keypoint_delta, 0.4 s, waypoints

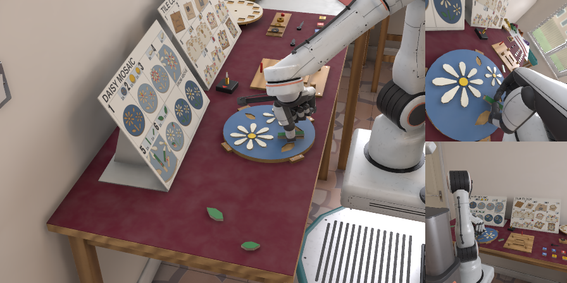R 193 946 1257, 21 98 -3, 11 1 99, 0, tips 24 50 155, 26 77 157, 9 63 97, -14 58 87, -31 57 78. Base. Camera 969, -2 61 79, 100 3 0

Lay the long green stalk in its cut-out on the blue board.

R507500501485503498486504498t501503499i500498498m500499501r500500500l501500500
